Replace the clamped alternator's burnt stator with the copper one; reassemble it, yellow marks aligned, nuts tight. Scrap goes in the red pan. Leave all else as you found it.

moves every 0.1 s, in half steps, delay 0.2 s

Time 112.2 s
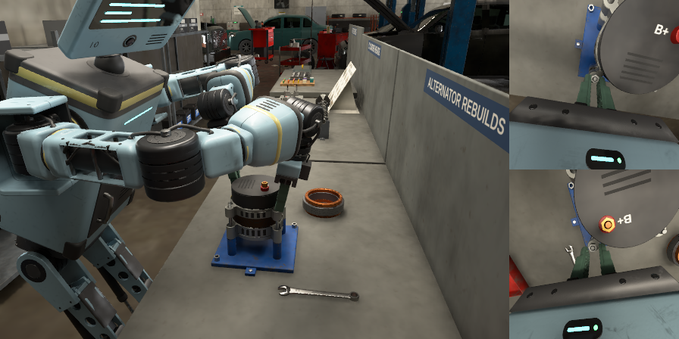C523 R511606439481598507539501592019e464556384 L485605472519598492462500408012e489544552

R497500495500600500500 L504500503500600500500
R496500497501598502500e476496465 L504502505500598500500e499518530
R496500500501598502500 L504502505502598499500
R495500498500598500500 L505500502501598497500
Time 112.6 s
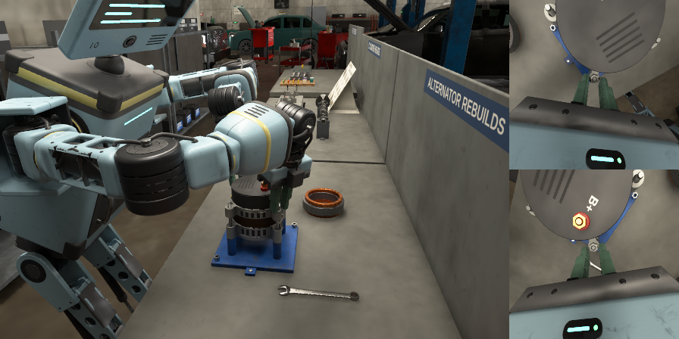C523 R510606438493598520594500533019e458556375 L485605473506598480406499467019e489547561

R495500498500598500500e479490475 L504500500500600500500
R496500500500594500500 L504502500500596500500
R498500501500562500500 L504500498500562500500
R500500500500520500481 L500500500500518500481
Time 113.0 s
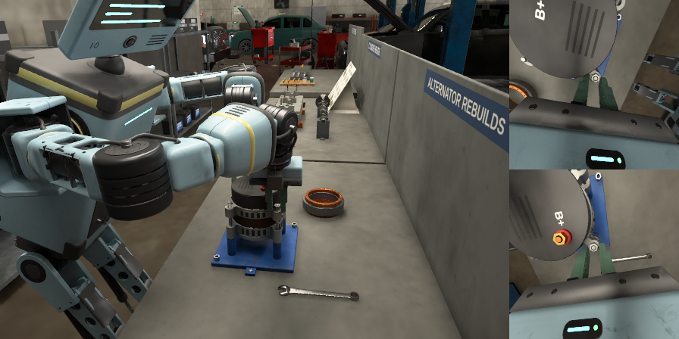C523 R509606438506598520596500471019e454554370 L486605473494598480404500529019e489552562

R502498499501468502500 L499500498499468498500e498488505
R504500500501426502500 L497500499499426498500
R504500500500404500500e516508519 L496500497500404500500
R505500502500400500500 L496500497500400500500
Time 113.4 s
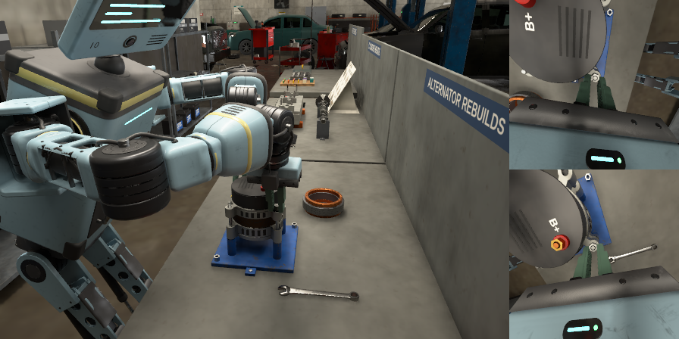C523 R509606438502598520599500487012e455555371 L486605473497598479401500513014e489551562

R504500503500402500500 L496498497500400500500e498472483
R504498503500402500500 L497498495498400501500
R503498505500400500500e525498537 L497498495498400501500
R503498505500398500500 L499498494499398498500
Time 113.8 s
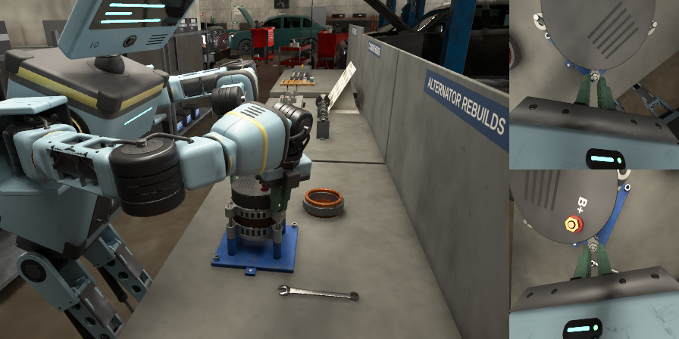C523 R510606438488598516582501557012e460556377 L485605473511598483418500443014e489546559

R501498506500396500500 L499498494499396498500e499480452
R501498506500396500500 L501498493497394499500
R500498504501406502500e516494532 L501498493497404499500e497484457
R499498503501444502500 L502498495499444498500
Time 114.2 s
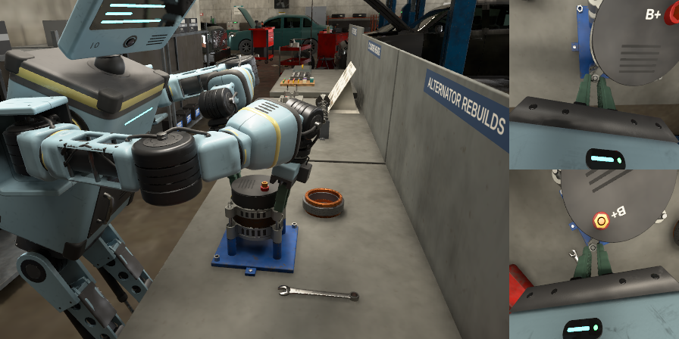C523 R511606439480598504519501598012e465556386 L484605472520598496480500402014e489542550

R498498501500496500510 L501498497499496498510
R499498498500552500507 L503498501499550498505
R498500496500590500500e486502471 L502500504500590500500
R497502495500604500500 L503502505500604500500
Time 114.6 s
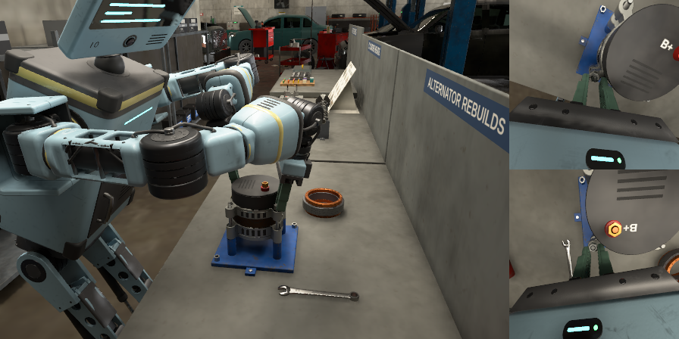C523 R511606440480598502512500599019e465555386 L484605472521598497488500401019e489542549

R497500495500604500500 L503500505500604500500e500516547
R496498495503602501500 L504500503500602500500
R496500497503600501500e474496461 L504500503500600500500
R496502497500598500500 L504500503500598500500e499516525
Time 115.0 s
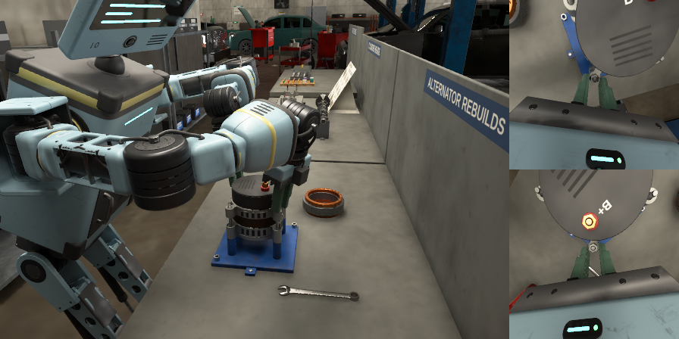C523 R510606439487598516578500563019e460556378 L485605473513598483423499437019e489546558

R495500498498598501500 L505500502499598498500
R496498500500600500500 L507500501499600498500
R496502500500598500500 L504502500502598499500
R497500499500576500500 L504500498502576499500
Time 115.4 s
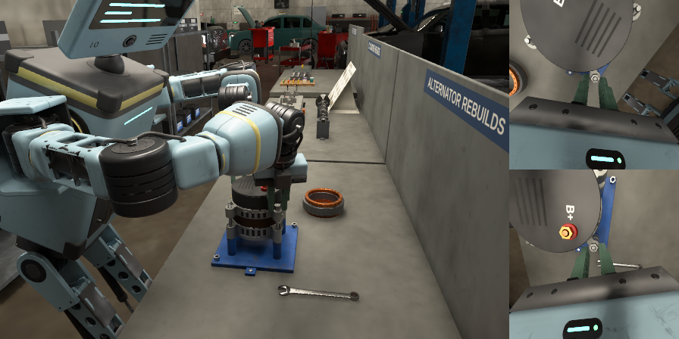C523 R509606438501598520600500495019e455554371 L486605473499598478400500505019e489550562

R498500501501538502500 L502500499500538500500e502504495
R501500502501488502481e500496500 L500500500499490498481
R503500501500440500500 L498498501499440498500
R504498500500412500500 L498498501500410500500
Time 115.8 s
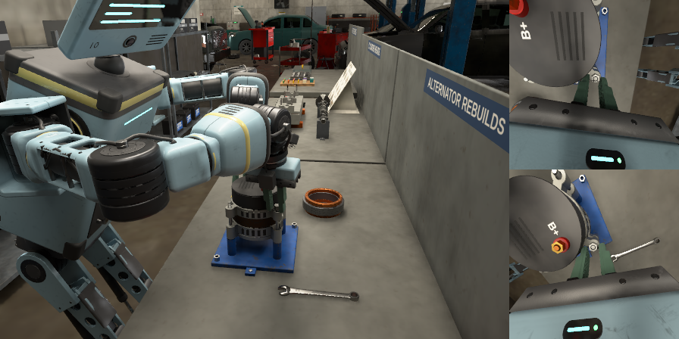C523 R509606438507598519594500466018e454554370 L486605473493598480406500534014e489552561

R504500500500402500500e520506523 L497498499500402500500e496474497
R504500503500400500500 L497498499500400500500
R504500503500400500500 L496498497500400500500
R504498503500402500500e524502535 L496498497500402500500e499474471
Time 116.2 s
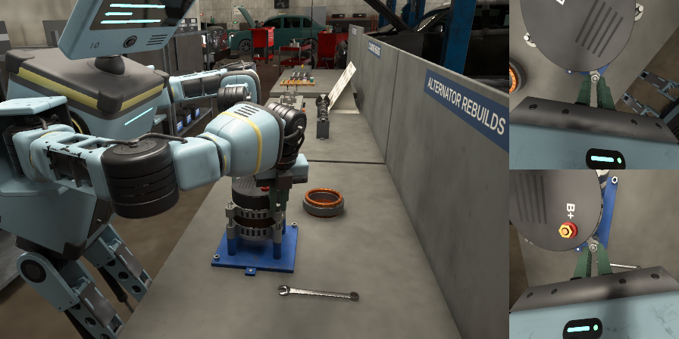C523 R510606438492598519594501534012e458555375 L485605473507598480406500466012e489547561

R503498505500400500500 L497498495498400501500
R503498505500398500500 L497498495498398501500
R501498506502396499500e520494537 L499498494497394499500e498482454
R501498506502398499500 L499498494499396498500
